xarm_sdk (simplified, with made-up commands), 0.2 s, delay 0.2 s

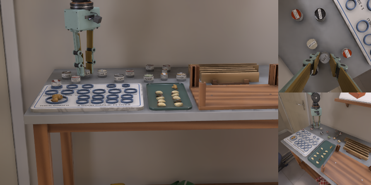R 740 -552 39, 0 0 -100, -77 64 -1, 37. Camera -1025 -741 472, 96 -1 -29, -2 -100 -1
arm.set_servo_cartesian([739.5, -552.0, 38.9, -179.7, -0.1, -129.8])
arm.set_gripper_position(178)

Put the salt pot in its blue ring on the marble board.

arm.set_servo_cartesian([722.5, -560.3, 71.3, -179.7, -0.1, -129.8])
arm.set_gripper_position(168)
